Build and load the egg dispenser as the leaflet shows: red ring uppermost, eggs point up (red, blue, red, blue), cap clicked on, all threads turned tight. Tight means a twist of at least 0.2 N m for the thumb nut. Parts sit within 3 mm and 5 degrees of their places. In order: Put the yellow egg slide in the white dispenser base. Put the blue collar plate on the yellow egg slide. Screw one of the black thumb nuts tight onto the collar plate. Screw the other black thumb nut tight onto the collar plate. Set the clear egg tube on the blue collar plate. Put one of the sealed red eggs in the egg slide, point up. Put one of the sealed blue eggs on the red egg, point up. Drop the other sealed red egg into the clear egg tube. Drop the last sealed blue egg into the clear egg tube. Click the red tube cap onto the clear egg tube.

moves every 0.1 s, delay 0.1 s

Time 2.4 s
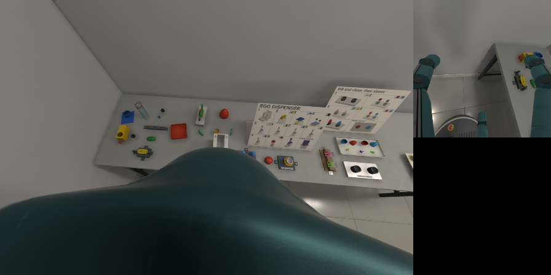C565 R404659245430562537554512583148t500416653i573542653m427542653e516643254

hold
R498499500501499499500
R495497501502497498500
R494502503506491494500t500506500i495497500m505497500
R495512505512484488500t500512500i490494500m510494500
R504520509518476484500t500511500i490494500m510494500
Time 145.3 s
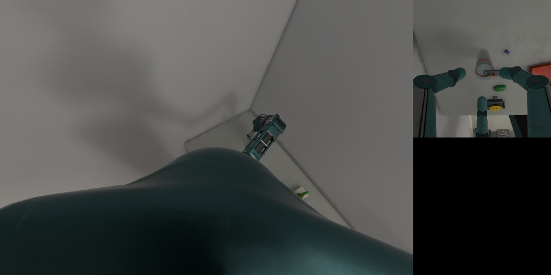C565 R572688346500600500499500400064t500460652i535520652m465520653e528635280

R501501500
R503504499500501500500
R504510498
R504515498500501499500
R503519499500501499500t500502500i498499500m502499500
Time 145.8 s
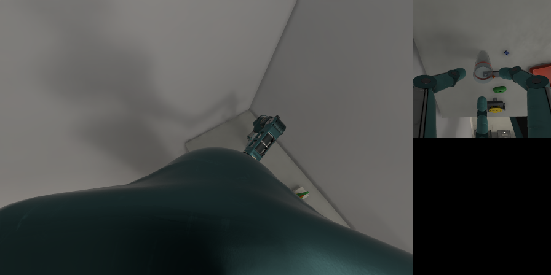C565 R573691346500600500498500400064t500460652i535520652m465520653e528635279

R502520500500501500500t500508500i493496500m507496500
R501519500t500512500i490494500m511494500
R500514500t500512500i490494500m511494500
R500510500t500505500i491495500m505497500
R500505500t500504500i496497500m504497500
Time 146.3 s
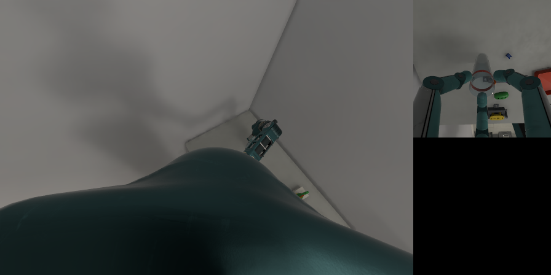C565 R574700346500600500497500400040t500472653i526515653m475514653e529634280

Rt500503499i497498499m505497498
Rt500510496i490494495m513492494
Rt500515494i482490491m520488490
Rt500516493i481489490m521488489
hold
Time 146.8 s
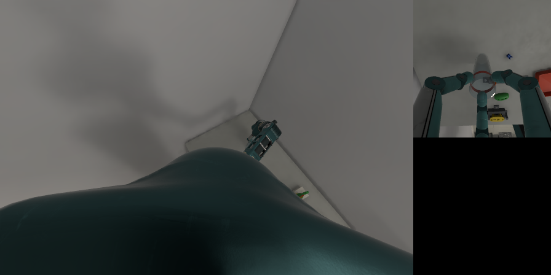C565 R574700346500600500497500400036t500474652i523514652m477513652e529634280

R500499500i481489491
R500495500
R500489499
R504474496500501500500
R509458491500502500500
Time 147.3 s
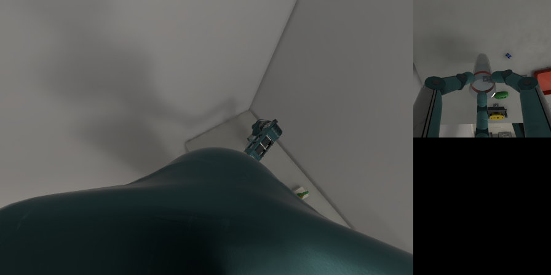C565 R574695345500600500496500400036t500475652i523513652m477513652e529635279

R513447487500505500500
R514445483499506500500
R512455485499505500500
R508469489499503500500
R504484494499502501500
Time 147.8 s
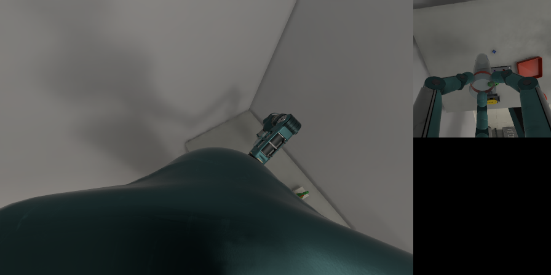C565 R580672338501600500489500401036t500475652i523513652m477513652e532634278

hold
R500499500500500500500
hold
hold
R500500500
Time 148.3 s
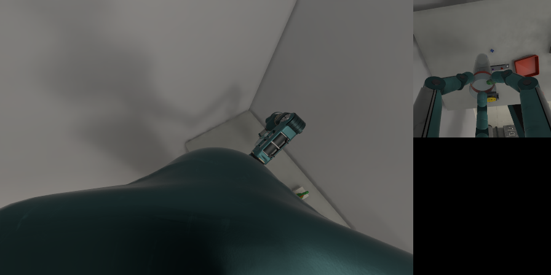C565 R581670338500600500488500401036t500475652i523513652m477513652e532634278

B495500505
B486500514
B475499525
R498498497 B464499536
B454498545
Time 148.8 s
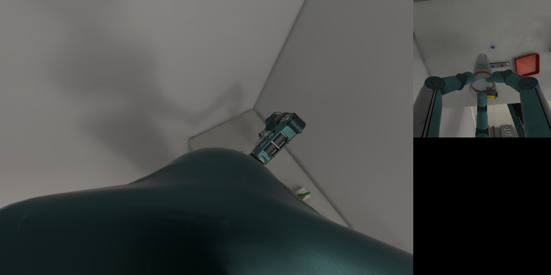C565 R580671337500600499488499401036t500475652i523513652m477513652e532634276

B446497553
R499498498 B440497560
B435496564
B432496567
B430495569
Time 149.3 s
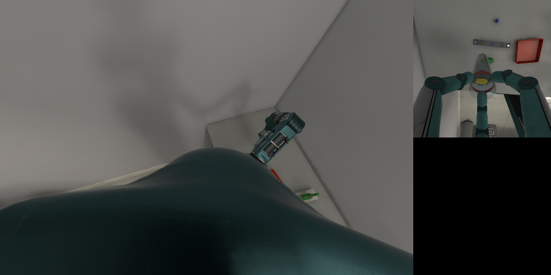C565 R580670338501600500488500401036t500475652i523513652m477513652e534634280

B431496567
R500500499i481490491m521487490 B433496565
B438496560
B444497556
B451497547
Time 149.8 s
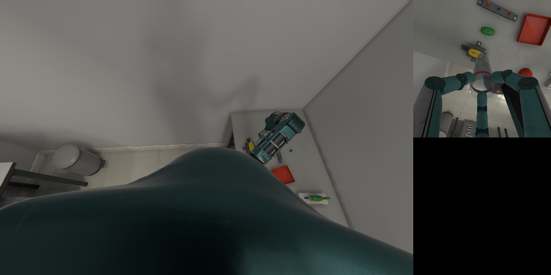C564 R580670338501600500488500401036t500475652i523513652m477513652e532634279

Ri481490491m521487489 B460498538
B470499528
R501501501 B481499517
R502501502 B491499508
Ri480490491m520487490 B492499497
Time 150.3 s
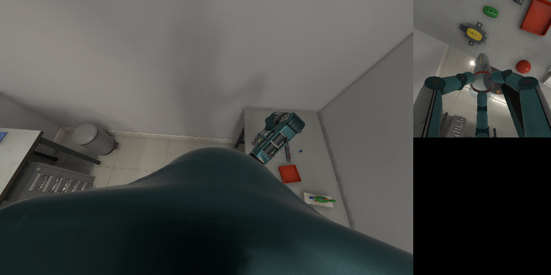C564 R581670338501600500488500401036t500475652i523513652m477513652e532634279

Ri480490491m520487489 B482500486
Ri480490491m520487489 B467500476
R500497493i480490491m520487489 B454501466
R500495490i480490491m520487490 B444501459
Ri480490491m520487490 B438502454
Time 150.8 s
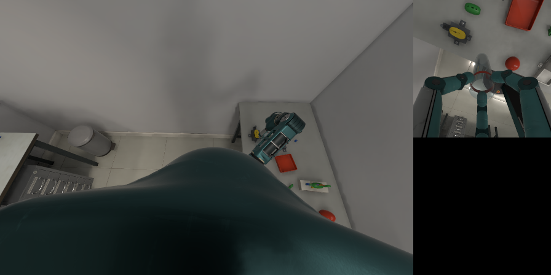C565 R581671337500600499488500401036t500475652i523513652m477513652e532634277

Ri480490491m520487490 B437502453
Ri480490491m520487490 B439503454
Ri480490491m520487490 B444502458
Ri480490491m520487490 B453502465
Ri480490491m520487490 B464501473
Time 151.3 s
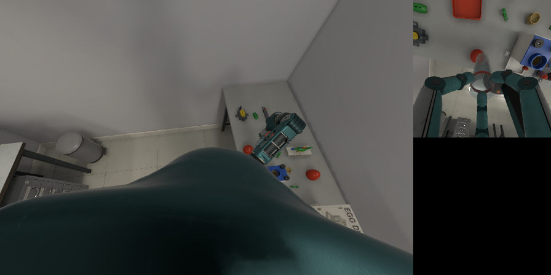C564 R581670338500600500488500401036t500475652i523513652m477513652e532634278

Ri480490491m520486490 B478501483
R499501504i480490491m520486490
Ri480490491m520486490
Ri480490491m520486489
Ri480490491m520486489
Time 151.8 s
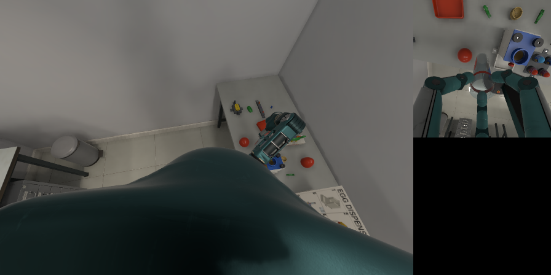C565 R581671337500600500488500401036t500475652i523513652m477513652e532634277

R500499498i480490491m520486489
Ri480490491m520486489
Ri480490491m520486489
Ri480490491m520486489
Ri480490491m520486489
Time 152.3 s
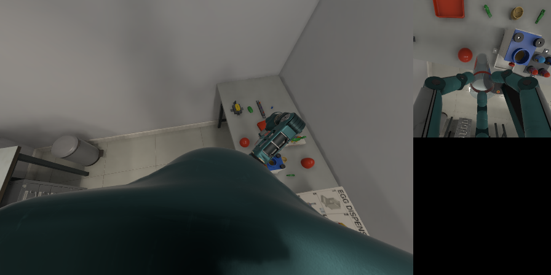C564 R581670338500600500488500401036t500475652i523513652m477513652e532634279

Ri480490491m520486489
Ri480490491m520486489
R503495494500501500500i480490491m520486489
R507490487500502500500i480490491m520486489
R514481476500505500500i480490491m520486489
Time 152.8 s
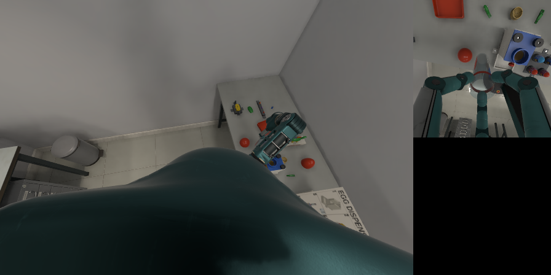C565 R582669336501600500486500401036t500475652i523513652m477513652e533634277

R520473466500510500500i480490490m520486489
R525474457500514500500i480490490m520486489
R527483452500515500500i480490491m520486489
R523494458500512501500i480490491m520486489
R515502471499508501500i480491491m520486489
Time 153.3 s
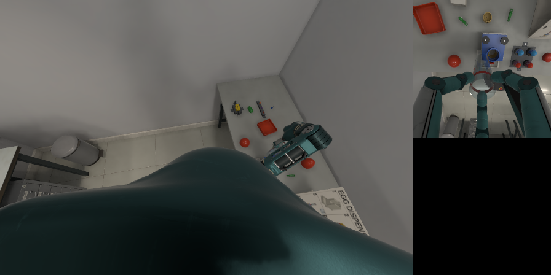C564 R594659315500600501466501406036t500475652i523513652m477513652e537634270

R507505486i480491491m520486489
Ri480491491m520486489
R500501501i480491491m520486489
Ri480491491m520486489
Ri480491491m520486489
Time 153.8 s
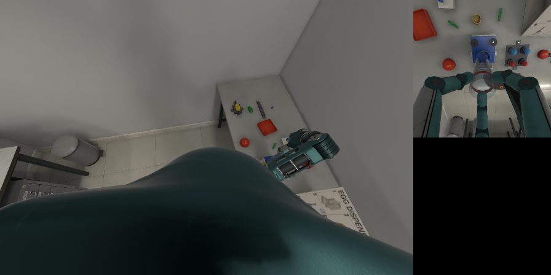C565 R596660311500600500463499407036t500475652i523513652m477513652e538634268

R500501499i480491491m520486489
R500503497i480491491m520486489
R500506496i480491491m520486489
R500509496i480491491m520486489
R500509497i480491491m520486489
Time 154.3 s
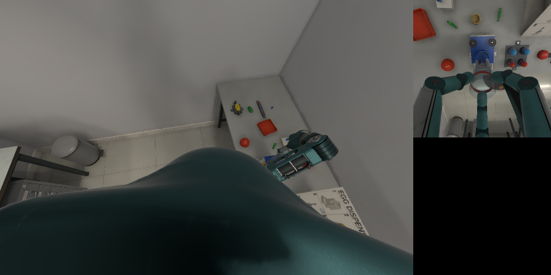C565 R596663310500600500463500407036t500475652i523513652m477513652e537635267

R500506499i480491491m520486489
R500507500t499515494i480491491m520486489
R500510500t499515494i480491491m520486489
R500511500t499515494i480491491m520486489
R500509500501501499500t499515494i480491491m520486489
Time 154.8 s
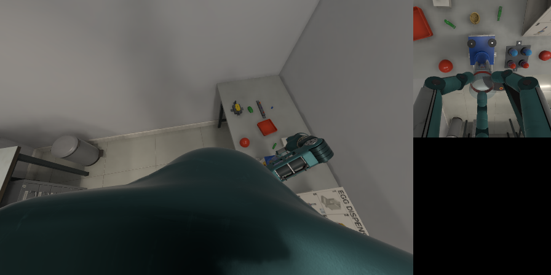C565 R596668309500600500463500407036t500475652i523513652m477513652e535636267

R499507500t499515494i480491491m520486489
R500504500t499515494i480491491m520486489
R500502500t499515494i480491491m520485489
R500501500t499515494i480491491m520485489
Rt499515494i480491491m520485489
Rt499515494i480491491m520485489
Rt499514495i482492492m518487491
Rt500506498i491496497m508494497
Rt500499500i500500501m500500501
Ri501500500m499500500
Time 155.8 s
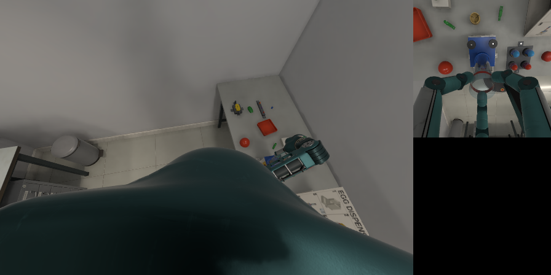C565 R596670309501600500462501407040t500473652i525514653m475514653e534636266

Rt500499500i501501500m499501500
Rt500498499i502501499m499501499
Rt500496500i503502500m497502500
Rt500491500i507504500m493504499
Ri505503501m494504500
Ri504502500
hold
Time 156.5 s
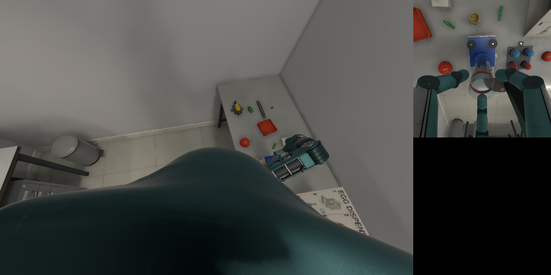C565 R596670309500600500462501407055t500464652i531518653m469518652e534636266

hold
hold
R500498500
R500495500
R500488500
R500482499i499500500m501499500
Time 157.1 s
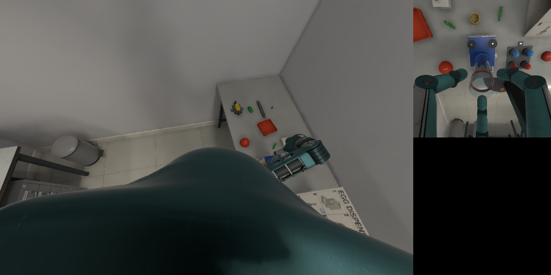C565 R596668309501600500462501407057t500463652i532518652m468518653e535636266

R496476493501495498500
R490473484502488495500t500505499i493496498m507496498
R483485470505479491500t500502500i498499500m502499500
R478503458507471486500t500503500i495497499m505497499
R478523456506469484500t500499501i502501501m499501501
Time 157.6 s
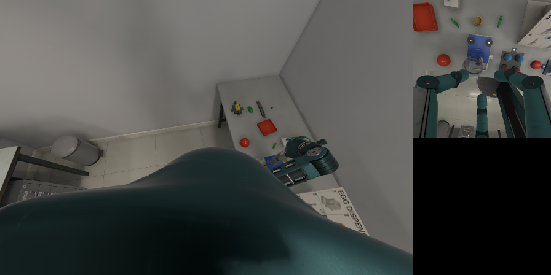C565 R591659300510599507484508402049t500466652i528516652m472516652e532638262

R482538462503472483500t500502500i498499500m503499500
R487549471498477485500t500501501i502501501m498501501
R491554478493482486500t500501500
R492555479490484486500
R491554478489484486500
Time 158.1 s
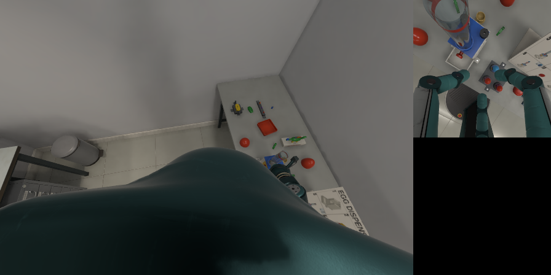C565 R584684283534593514532502405049t500467652i529517652m472516653e506644251

R489552475489484486500
R487551473489483485500
R488548474490483486500
R490544477492484487500
R494533484495489491500
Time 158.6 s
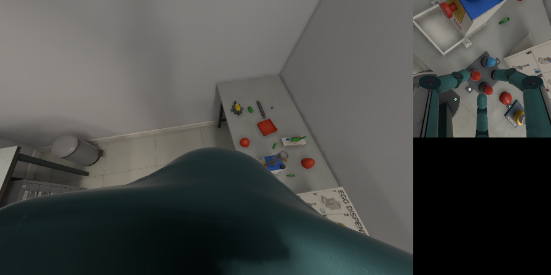C565 R579710270553584512555476420050t500467652i529517652m472516653e494643251

R499522492497494495500
R501511497
R501504499
hold
hold
R501505501
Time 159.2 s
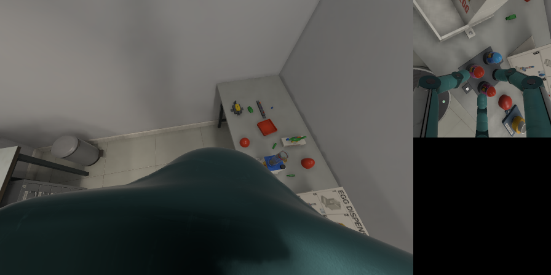C565 R579716268556582512558471424050t500467652i529517652m472516653e494643251

R503511501
R504518502
R505521502
R506521502
R506518501t500502500i498499500m503498500
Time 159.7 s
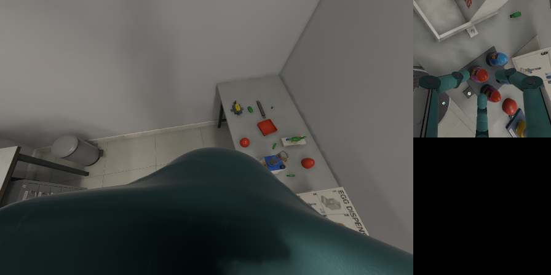C565 R580722268556582512558471424050t500467652i529517652m472516653e498644251

R504513501t500508500i493496500m508496500
R502508501t500511500i490494500m511494500
R501504500t500512500i489494500m510494500
Rt500505500i495497500m505497500
Rt500502500i498499499m502499499
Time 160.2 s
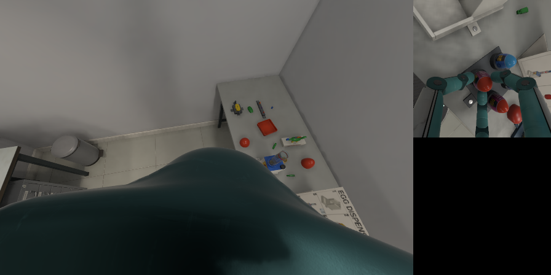C565 R582729269556582512558471424029t500478653i521512653m481511653e503644251

Rt500503498i493496496m507496496
Rt500508496i487493494m512493494
Rt500511495i484491492m515492492
R500499500t500508496i487492494m512493494
R500497500t500506498i489494496m510495496
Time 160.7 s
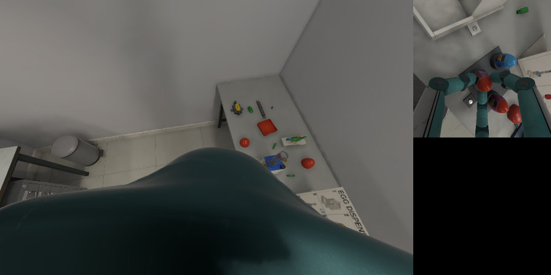C565 R582729269556582512558471424026t500480652i520512652m482510652e503644251

R500493500
R500485500
R500477501500500501500i489494495
R503463507501504503500
R506451513503509506500t500507497i488493495m511494495
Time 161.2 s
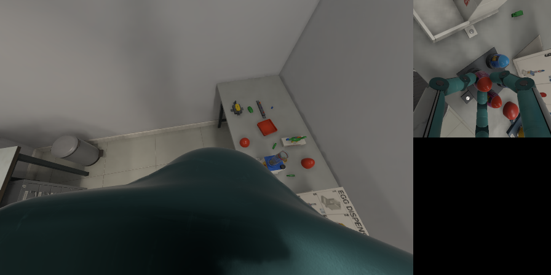C565 R582723269556582512559472424027t500479652i520512653m482510653e500644251

R509446520505513508500t500508496i487493494m512493494
R510446524507516509500t500509496i486492493m514493493
R511446526508517510500t500509496i485491493m514492493
R511446525508517511500
R510445522508518511500
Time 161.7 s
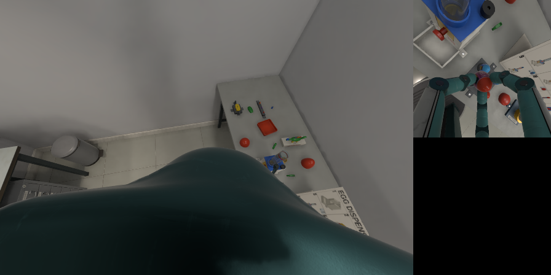C565 R587693280544589508539488409026t500480652i520512652m482510652e504644251

R509445521508519511500
R509445521507519511500
R509446523506520512500
R510449527505521514500
R511454532504523515500t500508497i487492494m513493494
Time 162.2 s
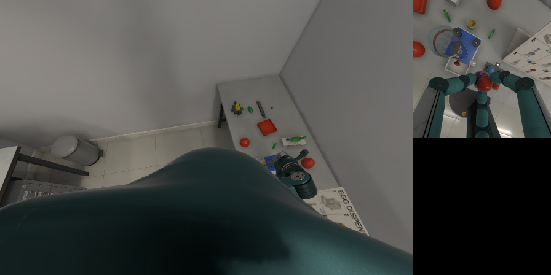C565 R591664292528596506506505400026t500480652i520512652m482510652e523641257

R512465537502523515500t500509496i485492493m514493493
R512477538502522514500m514493493
R508491529502515510500m514493493
R504502516501508505500m514493493
R500505506500504502500
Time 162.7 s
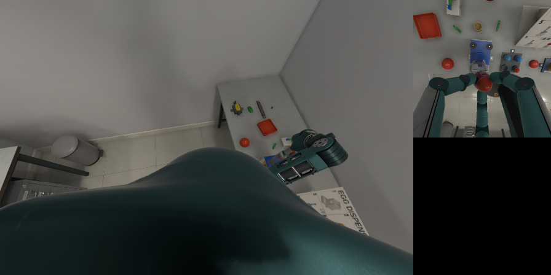C565 R596652308507600504471505404026t500480652i520512652m482510652e538634267

Rt500506498i490494496m510495496
hold
Rm510495495
Rm510495495
R500504501499500500500
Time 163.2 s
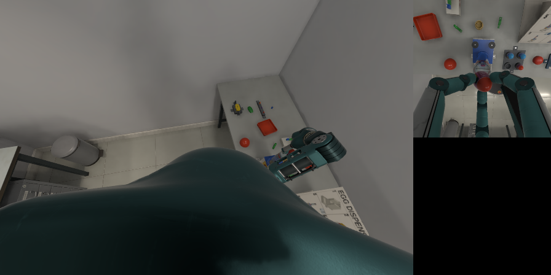C565 R596653309506600503469505405027t500479652i520512653m482510653e538634268

R500508501498500499500
R499512501497500499500
R499515501
R500515500499500500500
R500514500
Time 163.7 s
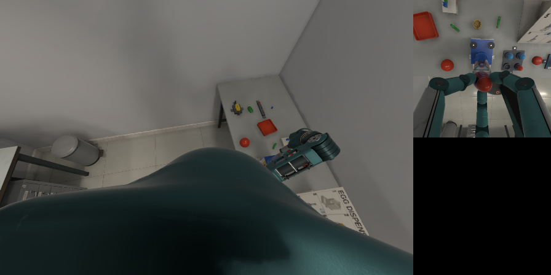C565 R596658309507600500469502405027t500479652i520512653m482510652e536635267

R500510500
R500507500t500505498i492495497m508497497
Rt500502499i497498499m503499499
Rt500499500i501500500m499500500
Rt500499500i501501500m499501500
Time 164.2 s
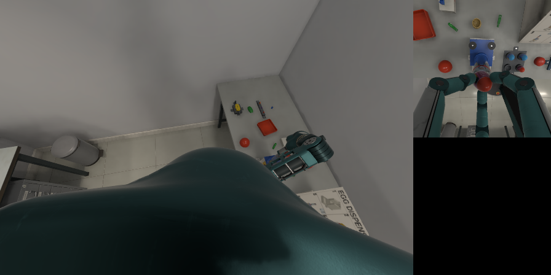C565 R596662309506600500469502405028t500479652i521512653m482511653e534636267

Rt500498500i502501500m499501500
Rt500497500m498501500
Rt500494500i504503500m494503500
Rt500494500m494504500
hold
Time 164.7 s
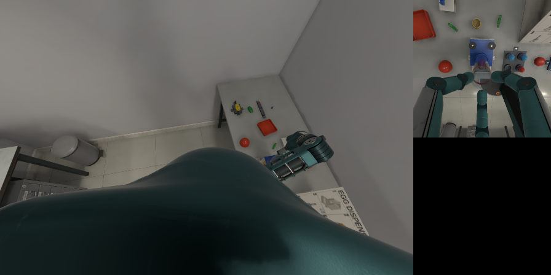C565 R596662309506600500469502405037t500473652i524514653m478513653e534636267

hold
Ri500500499
hold
hold
R500496500
R500492497t500497500i502501500m498501499
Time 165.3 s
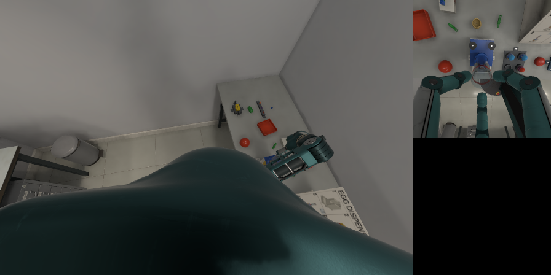C565 R596662309506600500469502405043t500470652i526515652m474515653e535636267

R503486484501498497500t500496500i503502500m497502499
R505486468502496493500m497502500
R506503456503495490500
R505526451503494488500
R501544457504492488500
